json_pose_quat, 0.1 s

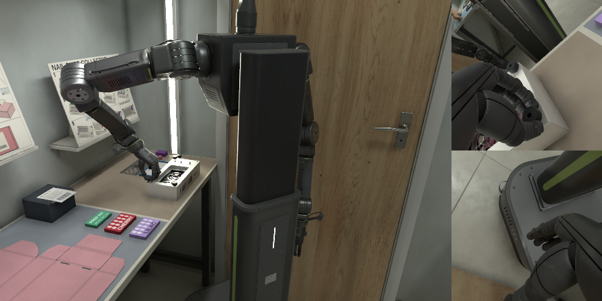R 0 -291 511, 28 -49 -82, -41 71 -57, 81, tips 13 -10 103, 18 89 104, 3 90 105, -11 90 102, -24 88 86. L 259 278 838, 1 0 -100, 69 72 0, 13, tips 13 -26 104, 20 -52 106, 5 -52 105, -8 -34 52, -17 -33 47. Base. Camera -882 588 1400, 81 -46 -36, -48 -88 2
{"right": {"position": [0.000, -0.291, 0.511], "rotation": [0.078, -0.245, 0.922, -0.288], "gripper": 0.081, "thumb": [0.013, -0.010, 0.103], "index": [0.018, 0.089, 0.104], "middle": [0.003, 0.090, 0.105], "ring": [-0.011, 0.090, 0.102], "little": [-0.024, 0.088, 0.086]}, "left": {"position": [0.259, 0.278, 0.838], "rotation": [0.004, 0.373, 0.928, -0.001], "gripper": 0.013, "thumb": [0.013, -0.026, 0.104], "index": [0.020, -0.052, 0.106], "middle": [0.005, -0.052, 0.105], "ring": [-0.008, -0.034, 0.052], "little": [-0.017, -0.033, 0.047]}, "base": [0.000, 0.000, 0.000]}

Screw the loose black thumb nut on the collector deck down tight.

{"right": {"position": [0.000, -0.290, 0.511]}, "left": {"position": [0.260, 0.278, 0.839], "rotation": [-0.001, 0.628, 0.779, 0.002], "gripper": 0.001, "thumb": [0.013, -0.038, 0.101], "index": [0.019, -0.045, 0.104], "middle": [0.005, -0.047, 0.103], "ring": [-0.008, -0.034, 0.051], "little": [-0.017, -0.033, 0.046]}}
